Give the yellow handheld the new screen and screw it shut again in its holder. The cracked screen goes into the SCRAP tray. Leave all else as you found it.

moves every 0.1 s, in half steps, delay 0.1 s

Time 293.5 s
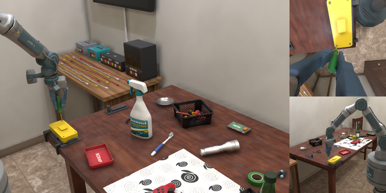C525 R386667590497599512405501469017e354541518

R503500489499374498500
R505500490499372498500
R506500492499374498500
R507500496499374498500
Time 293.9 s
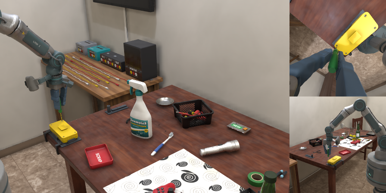C525 R387667588489599506464502407017e358543519

R508500498499372498500
R508500499499372498500
R508500499499372498500
R504498501499406498500
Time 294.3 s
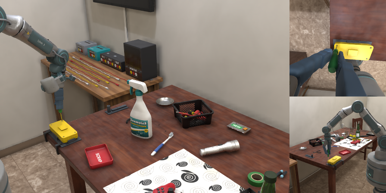C525 R389667588489599495550502413017e359546523

R502494499500464500500
R499484498502504499500
R499470496
R497470499
